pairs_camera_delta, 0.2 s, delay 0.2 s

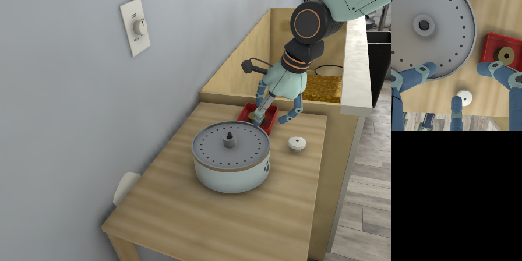R 178 -42 702, -18 64 75, 67 -48 57, 64, tips 0 -40 146, 34 20 146, -34 20 147. Base. Camera 1373, -13 -81 -57

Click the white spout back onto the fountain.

position x=+80 y=+29 z=+42 rotation rx=-6.4 ry=+12.0 rz=-0.9 grip=+1 thumb thumb_x=+0 thumb_y=+0 thumb_z=-1 index index_x=+0 index_y=+0 index_z=+0 middle middle_x=+0 middle_y=+0 middle_z=+0 | base forward=+0 left=+0 turn_left=+0.0
